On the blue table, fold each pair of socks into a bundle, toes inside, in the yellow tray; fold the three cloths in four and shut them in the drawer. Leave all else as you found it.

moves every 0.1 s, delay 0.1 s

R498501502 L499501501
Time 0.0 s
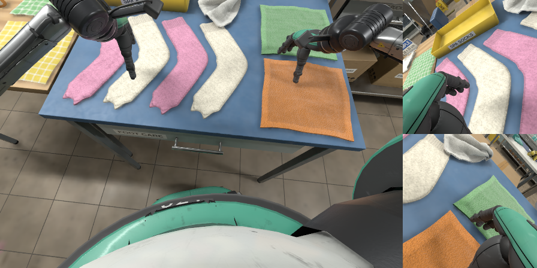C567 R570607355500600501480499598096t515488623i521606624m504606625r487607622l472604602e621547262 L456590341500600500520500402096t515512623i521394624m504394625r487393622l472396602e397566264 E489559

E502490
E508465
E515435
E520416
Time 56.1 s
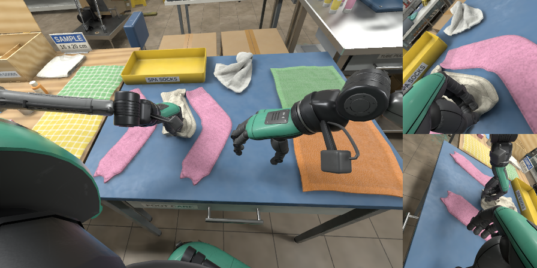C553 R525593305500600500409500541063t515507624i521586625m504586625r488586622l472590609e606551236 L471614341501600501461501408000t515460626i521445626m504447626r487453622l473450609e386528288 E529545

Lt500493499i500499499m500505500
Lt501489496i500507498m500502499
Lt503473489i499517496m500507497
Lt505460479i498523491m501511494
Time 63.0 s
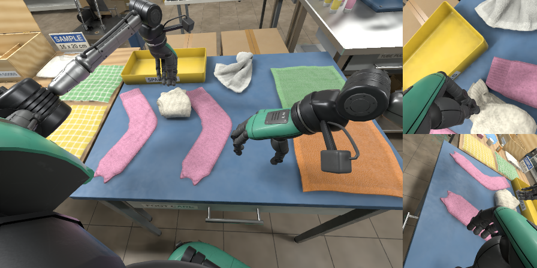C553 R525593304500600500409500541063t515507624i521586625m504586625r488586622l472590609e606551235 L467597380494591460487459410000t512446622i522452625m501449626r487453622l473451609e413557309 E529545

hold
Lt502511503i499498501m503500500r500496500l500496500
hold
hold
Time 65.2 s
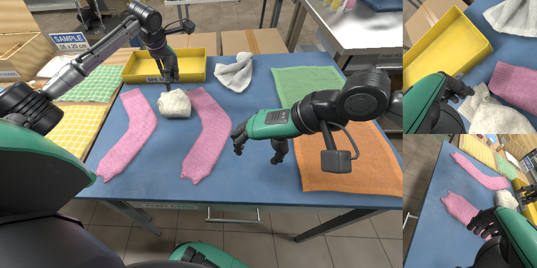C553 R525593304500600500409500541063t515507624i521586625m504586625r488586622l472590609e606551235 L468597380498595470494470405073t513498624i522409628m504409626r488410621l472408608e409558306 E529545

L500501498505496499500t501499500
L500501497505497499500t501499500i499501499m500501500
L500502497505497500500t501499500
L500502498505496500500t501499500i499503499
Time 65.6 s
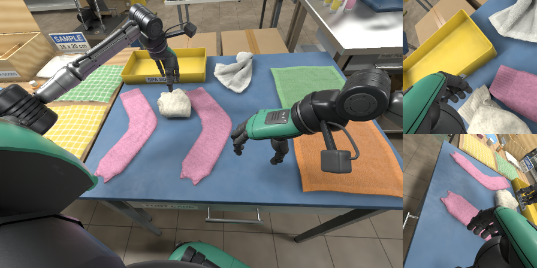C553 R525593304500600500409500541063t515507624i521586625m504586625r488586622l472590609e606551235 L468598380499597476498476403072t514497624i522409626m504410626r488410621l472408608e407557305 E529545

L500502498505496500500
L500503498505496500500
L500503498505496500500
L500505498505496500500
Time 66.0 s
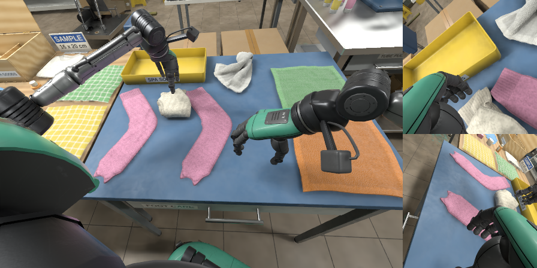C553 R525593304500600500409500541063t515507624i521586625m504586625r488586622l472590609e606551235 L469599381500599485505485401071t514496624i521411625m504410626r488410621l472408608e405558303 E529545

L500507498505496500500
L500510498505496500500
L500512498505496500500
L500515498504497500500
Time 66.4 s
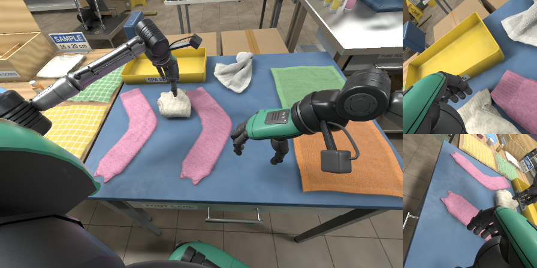C553 R525593304500600500409500541063t515507624i521586625m504586625r488586622l472590609e606551235 L469602381501600491510491401071t514496624i521411625m504410626r488410621l472408608e405559302 E529545

L500517498502498500500
L499518498501499500500
L499518499
L498517498
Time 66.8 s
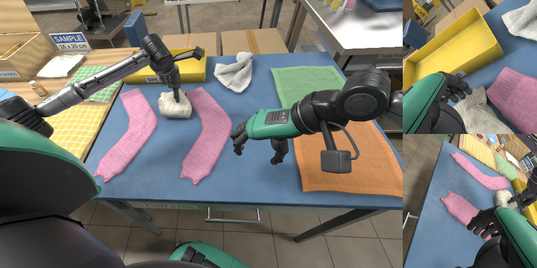C553 R525593304500600500409500541063t515507624i521586625m504586625r488586622l472590609e606551235 L470610381501600493512493401071t514496624i521411625m504410626r488410621l472408608e405561301 E529545

L499514498
L499511499
L498509499t501499501
L498508498
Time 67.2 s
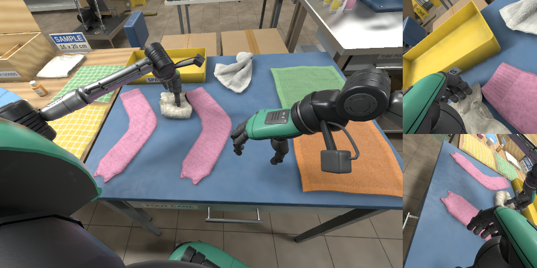C553 R525593305500600500409500541063t515507624i521586625m504586625r488586622l472590609e606551236 L470613381501600493512493401072t514498624i521411625m504410626r488410621l472408608e405563301 E529545

hold
hold
Lt502497501
hold
Lm501500499
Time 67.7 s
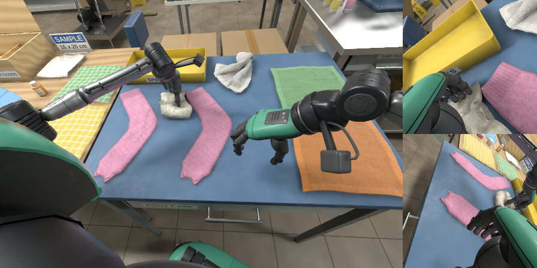C553 R525593305500600500409500541063t515507624i521586625m504586625r488586622l472590609e606551236 L470613381501600492512492401071t514497624i521411625m504411625r488410621l472408608e405563301 E529545

hold
Lt502497500
hold
Lt502496500
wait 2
L498507498499500500500
L498508498497500500500t503496501
L499508498497500500500
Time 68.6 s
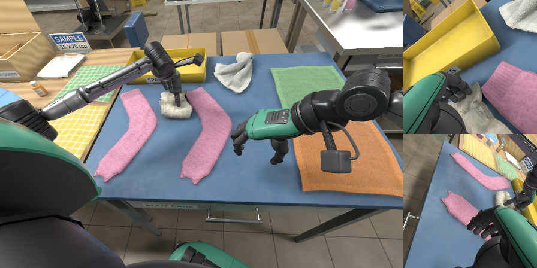C553 R525593305500600500409500541063t515507624i521586625m504586625r488586622l472590609e606551236 L469613381501599489512489401071t515496624i521411625m505410625r488410621l472408608e406563302 E529545

Lm499500501
hold
hold
hold
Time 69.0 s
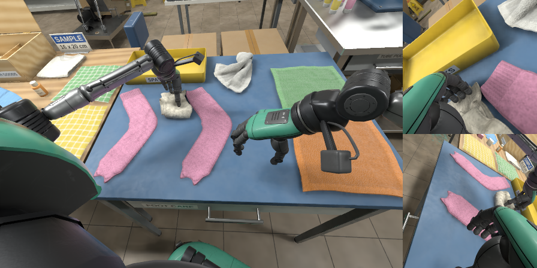C553 R525593305500600500409500541063t515507624i521586625m504586625r488586622l472590609e606551236 L470613381501599488511488401071t515496625i521410625m504410625r488410621l472408608e407563302 E529545

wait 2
Li500500501
Lt500496500i500506501m500504500r500505500l500506501
Li500505500m500505500l500507501
Li500503500m500505500r500505500l500506500
Lt500495500i500503500m500505500r500505500l500505500
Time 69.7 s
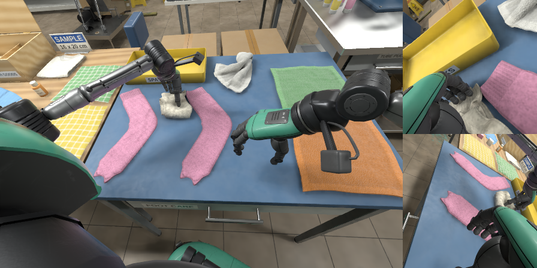C553 R525593305500600500409500541063t515507624i521586625m504586625r488586622l472590609e606551236 L470613381501599488511488401066t514496624i521415626m504415625r488416621l472416609e406563302 E529545

Li500504500m500505500r500505500l500505500
Lt501495500m500505500r500505500l500506500
Lt501494500i500504500m500505500r500505500l500505500
Li500505500m500505500r500505500l500505500
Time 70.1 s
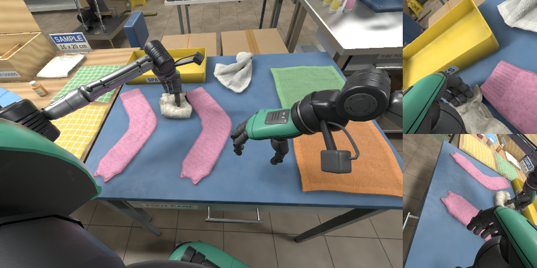C553 R525593305500600500409500541063t515507624i521586625m504586625r488586622l472590609e606551236 L470613381501599488511488401061t514495624i521419626m504420625r488421621l472422609e406563302 E529545

Lt501493500i500505500m500505500r500505500l500505500
Li500505500m500505500r500505500l500505500
Lt501497501i500505500m500505500r500505500l500505500
Li500506500m500505500r500505500l500505500
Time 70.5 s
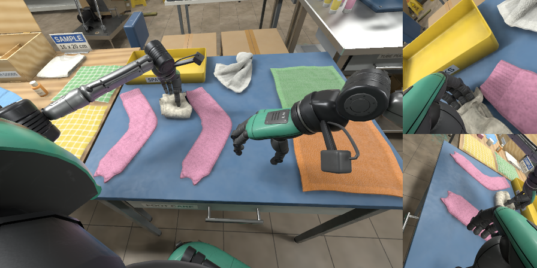C553 R525593305500600500409500541063t515507624i521586625m504586625r488586622l472590609e606551236 L470613381501599488511488401054t514495624i521425626m504426625r488428621l472428609e407563302 E529545

Li500506500m500505500r500505500l500505500
Lt501498500i500506500m500505500r500505500l500505500
Li500506500m500505500r500505500l500505500
Li500506500m500505500r500505500l500505500
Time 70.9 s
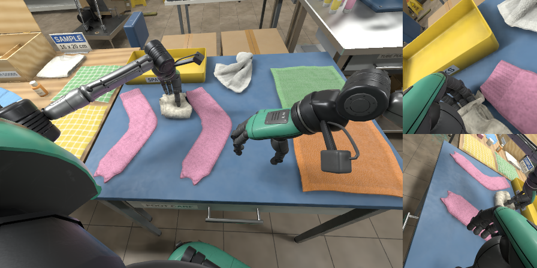C553 R525593305500600500409500541063t515507624i521586625m504586625r488586622l472590609e606551236 L470614381501599487511487401048t514496624i521433626m504433625r488434621l472435609e407563302 E529545

Li500506500m500505500r500505500l500505500
Li500506499m500505500r500505500l500505500
Li500506499m500505500r500505500l500505500
Li500505500m500505500r500505500l500505500
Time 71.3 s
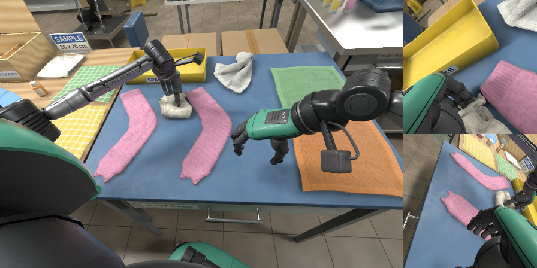C553 R525593305500600500409500541063t515507624i521586625m504586625r488586622l472590609e606551236 L470614381501599487511487401041t514496624i521440625m504439625r488440622l472441609e407563302 E529545

Li500504500m500505500r500505500l500505500
Li500504500m500505500r500505500l500505500
Li500505500m500505500r500505500l500505500
Li500505500m500505500r500505500l500505500
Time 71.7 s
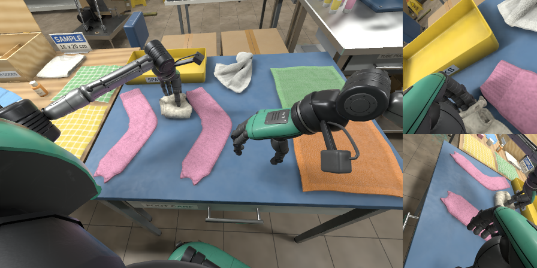C553 R525593305500600500409500541063t515507624i521586625m504586625r488586622l472590609e606551236 L470614381501599487511487401035t514496624i521446626m504445626r488447622l472449609e407563302 E529545

Li500505500m500506500r500505500
Li500506499m500506499r500505500
Lm500506499
Lt501481499i500505498m500502498
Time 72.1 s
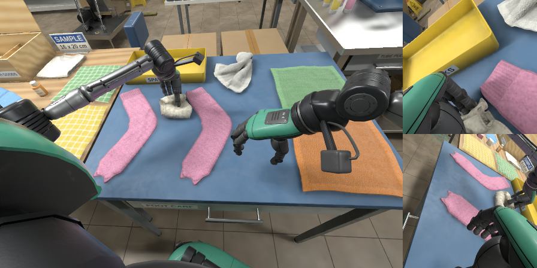C553 R525593305500600500409500541063t515507624i521586625m504586625r488586622l472590609e606551236 L470614381501599487511487401029t514496624i521451625m504451625r488452622l472451609e407563302 E529545

Lt501487500i500501500m500501500
Lt501482500i500502500m500502500
Lt502469496i499510496m501507498
Lt501486500i500501500m500501500
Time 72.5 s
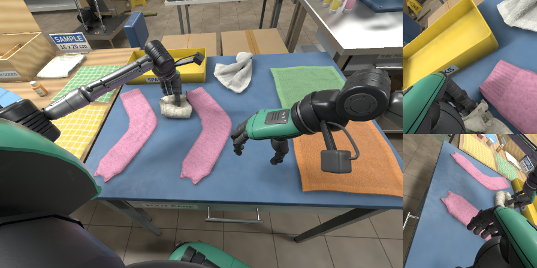C553 R525593305500600500409500541063t515507624i521586625m504586625r488586622l472590609e606551236 L470613381501599487511487401019t514488624i521455624m504453625r488452622l472451609e407563302 E529545

Lt502472496i499507497m501505498
Lt504459489i497514493m501509495
Lt505450483i497520489m501512493
Lt505452482i497517490
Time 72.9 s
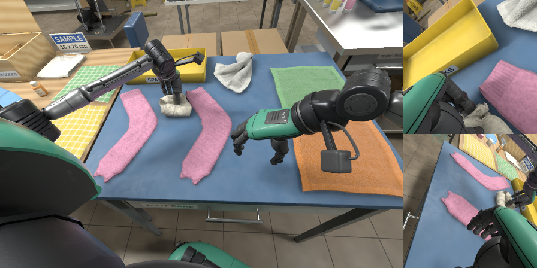C552 R525593305500600500409500541063t515507624i521586625m504586625r488586622l472590609e606551236 L470613381501599488511487401012t514481624i521456623m505453625r488452622l472451609e407563302 E529545

hold
Lt506454482
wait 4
L497505499
L497503499
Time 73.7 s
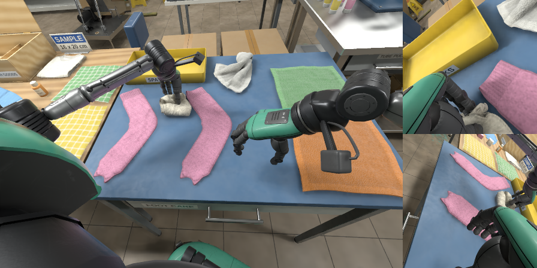C552 R525593305500600500409500541063t515507624i521586625m504586625r488586622l472590609e606551236 L470613381501599488511488401011t514480624i521455624m505453625r487452622l472451609e406563302 E529545

L497499500502500500500
L497495499
L497492498503499500500
L497489498503499500500e505498505
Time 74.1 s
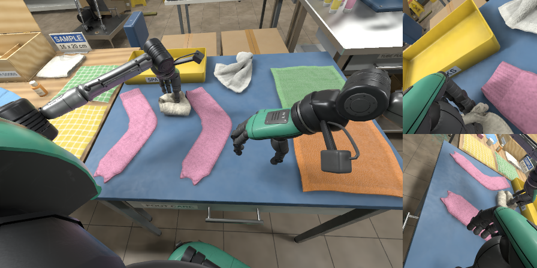C553 R525593304500600500409500541063t515507624i521586625m504586625r488586622l472590609e606551235 L469611380501599490512490401010t514478624i521454624m505452626r487451623l472451609e405562301 E529545

L497489499502500500500i497520489
L498490499502500500500t505456482
L498493498
L498495499501500500500
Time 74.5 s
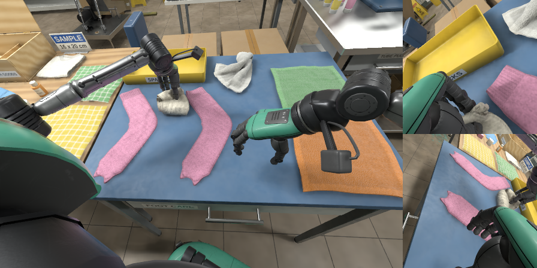C553 R525593304500600500409500541063t515507624i521586625m504586625r488586622l472590609e606551235 L469607380501600493512493401010t514477624i521453625m506451626r487451623l472451609e404559301 E529545

hold
L499499499
hold
hold
